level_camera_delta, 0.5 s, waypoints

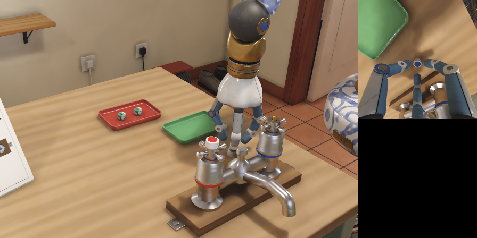R 136 519 827, -1 100 0, 80 0 -60, 32, tips 0 -24 146, 21 12 147, -21 12 146. Camera 556, 2 50 87, 100 -4 0

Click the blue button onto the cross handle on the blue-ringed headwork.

R500521500500501500484t500509501i492495500m507496501
